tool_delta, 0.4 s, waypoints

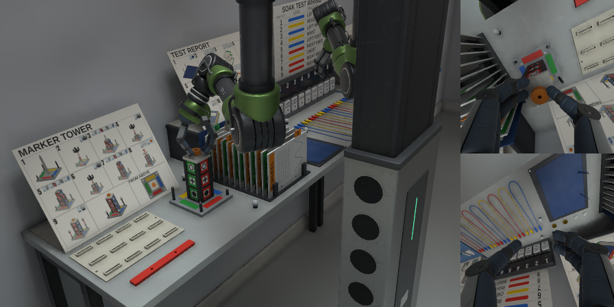R 321 452 1600, -15 95 27, -87 0 -50, 50, tips 0 -34 145, 12 33 147, -12 33 147. L -128 548 1203, 0 100 0, -94 0 -33, 27, tips 0 23 146, 12 -21 147, -12 -21 146. Base. Camera 715, -3 43 90, 100 6 0

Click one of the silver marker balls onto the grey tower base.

R499499502500500500499i500500500m500499500 L464516500500500500501t500499499i500499500m500500500 B500500500
